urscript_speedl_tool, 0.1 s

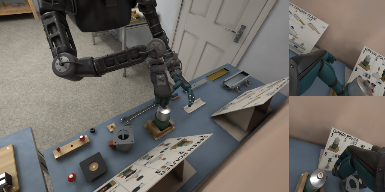R 116 470 430, 6 100 1, 21 0 -98, 0, tips 15 35 124, 18 55 126, 6 45 62, -10 42 56. L 224 542 531, -35 47 -81, -92 1 40, 96, tips 15 12 123, 21 -106 124, 4 -106 125, -13 -107 122. Camera 695, 6 71 71, 100 -9 0

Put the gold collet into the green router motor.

speedl(in_tool([0.077, -0.061, 0.006, -0.01, 0.02, 0.16]), a=5) # right
rq_move(255) # right
set_thumb([0.000, 0.000, 0.000]) # right
set_index([0.000, 0.000, 0.000]) # right
set_middle([0.000, 0.000, 0.000]) # right
set_ring([0.000, 0.000, 0.000]) # right
speedl(in_tool([0.000, 0.000, 0.000, 0.00, 0.00, 0.00]), a=5) # left
rq_move(0) # left
set_thumb([0.000, 0.000, 0.000]) # left
set_index([0.000, 0.000, 0.000]) # left
set_middle([0.000, 0.000, 0.000]) # left
set_ring([0.000, 0.000, 0.000]) # left
